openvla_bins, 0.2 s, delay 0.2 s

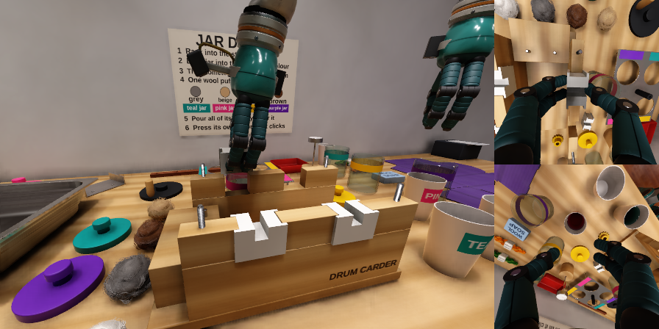R 348 -85 328, -4 93 35, -55 27 -79, 51, tips 0 -35 146, 12 34 146, -12 34 146. L -16 -12 280, -21 90 39, -22 -43 88, 21, tips 0 18 144, 12 -20 146, -12 -20 146. Base. Head -12 17. Camera 1080, 0 -96 -30

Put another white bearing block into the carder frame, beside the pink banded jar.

128 128 128 128 128 128 105 128 128 128 128 128 128 128 128 128 128 129 131 121 127 126 13 128 128 128 128 128 128 128 128 128 128 128 128 128 128
